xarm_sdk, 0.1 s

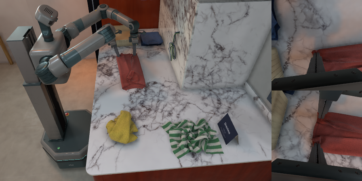R 493 279 18, 26 2 -97, 9 -100 0, 3. L 636 291 18, 0 0 -100, 9 -100 0, 2. Base. Camera 538 -1262 959, 5 75 -66, 100 -7 -1
right.set_servo_cartesian([493.0, 279.1, 18.2, 179.9, -15.0, 5.2])
right.set_gripper_position(17)
left.set_servo_cartesian([635.8, 290.5, 17.9, 180.0, -0.2, 5.2])
left.set_gripper_position(17)
base.move(0.0, 0.0, 0.0)

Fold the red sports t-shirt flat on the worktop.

right.set_servo_cartesian([494.1, 277.2, 33.8, 180.8, -15.1, 4.9])
right.set_gripper_position(0)
left.set_servo_cartesian([635.9, 288.7, 32.3, 180.4, -0.2, 5.2])
left.set_gripper_position(0)
base.move(-0.1, -0.2, 0.0)
